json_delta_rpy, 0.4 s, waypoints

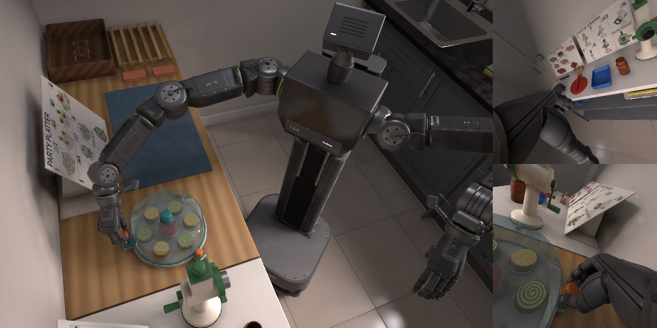R 650 -343 76, -10 16 -98, 87 50 -1, 15, tips 13 25 104, 20 51 106, 5 53 105, -8 35 48, -19 35 43. L 418 401 311, 0 0 -100, -100 0 0, 81, tips 13 10 103, 18 -89 104, 3 -90 105, -11 -90 102, -24 -88 86. Base. Camera 921 164 1062, -56 -27 -78, -52 85 8

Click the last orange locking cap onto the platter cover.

{"right": {"position": {"x": 1.5, "y": -0.1, "z": -18.9}, "rotation": {"roll": -0.4, "pitch": -0.5, "yaw": -0.5}, "grip": 0.00, "thumb": {"thumb_x": 0.7, "thumb_y": 12.0, "thumb_z": -3.8}, "index": {"index_x": -0.9, "index_y": -8.0, "index_z": -3.1}, "middle": {"middle_x": -0.1, "middle_y": -5.0, "middle_z": -1.9}, "ring": {"ring_x": 0.0, "ring_y": 1.0, "ring_z": -1.0}, "little": {"little_x": 0.2, "little_y": 0.1, "little_z": 0.1}}, "left": {"position": {"x": -0.3, "y": -0.2, "z": 0.2}}}
